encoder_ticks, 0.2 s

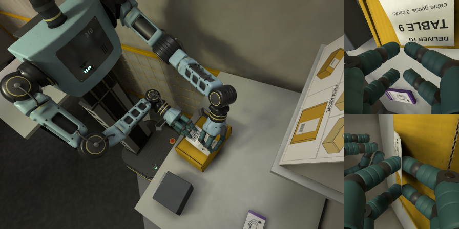R joints 45 10 -99 91 -20 -93 -75, 483 2 110, 90 -14 -42, -41 6 -91, 0, tips 19 -6 130, 19 5 131, -19 6 130, -19 -6 130. L joints 54 -6 -31 39 47 -81 -91, 583 -23 126, -3 -47 -88, 38 82 -44, 4, tips 18 10 131, 19 -10 131, -19 -10 131, -19 10 131. Torso joints 797. Base. Camera 757 -277 854, -44 36 -82, 83 52 -22
2564,2165,921,3085,1824,994,1199,0,19,-6,130,19,5,131,-19,6,130,-19,-6,130,2661,1980,1700,2497,2585,1126,1015,4,18,10,131,19,-10,131,-19,-10,131,-19,10,131,797,0,0,2048

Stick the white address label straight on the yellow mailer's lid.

2565,2168,926,3091,1835,996,1191,0,19,3,126,19,-10,123,-19,-6,124,-19,8,123,2668,1964,1701,2423,2586,1174,976,4,18,10,131,19,-10,131,-19,-11,131,-19,10,131,797,0,0,2048
